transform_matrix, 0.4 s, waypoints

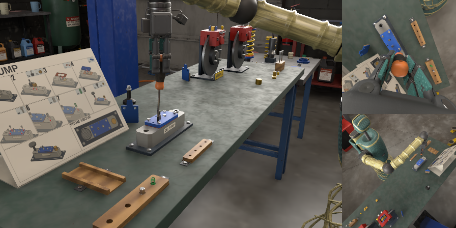R 708 239 246, 1 0 -100, -56 83 -1, 31. Camera 326 1094 453, 35 -87 -36, -93 -38 0
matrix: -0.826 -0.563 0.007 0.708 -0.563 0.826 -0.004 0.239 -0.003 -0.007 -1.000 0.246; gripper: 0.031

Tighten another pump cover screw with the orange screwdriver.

matrix: -0.828 -0.561 0.007 0.706 -0.561 0.828 -0.004 0.239 -0.003 -0.007 -1.000 0.246; gripper: 0.023
